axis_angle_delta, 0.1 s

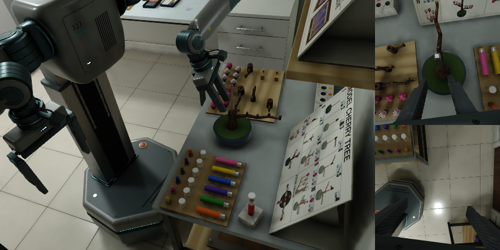R 382 -399 288, 0 0 -100, 0 -100 0, 128. L 536 125 145, 34 14 -93, 27 -96 -5, 44. Camera 950 -577 868, -46 54 -71, 82 55 -11

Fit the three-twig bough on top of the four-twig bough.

right position: 0.0 0.0 0.0; rotation: -0.76 -0.65 -0.05 0.1
left position: -1.3 1.6 0.2; rotation: 0.05 0.43 -0.90 13.3; gripper: 4.0
